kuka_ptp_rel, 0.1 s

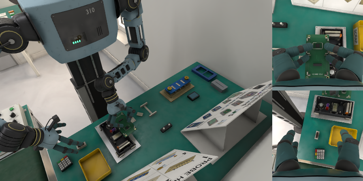R joints 4 91 -42 123 107 -48 5, 283 -254 131, -10 54 -84, 98 17 0, 112, tips 19 -66 131, 19 66 131, -19 66 131, -19 -66 131. L joints 4 10 -66 108 -25 -87 156, 351 -20 75, 58 1 -82, 1 -100 -1, 22, tips 19 21 110, 19 -17 109, -19 -29 113, -19 29 113. Torso joints 862. Base. Camera 726 -189 741, -57 37 -73, 60 80 -6

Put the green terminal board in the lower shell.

R: PTP_REL {A1 0.02, A2 0.04, A3 0.02, A4 0.08, A5 -0.03, A6 0.00, A7 0.08}
L: PTP_REL {A1 -0.63, A2 -1.86, A3 -0.07, A4 -2.16, A5 -1.26, A6 0.66, A7 0.17}
L: GRIP(22.3)
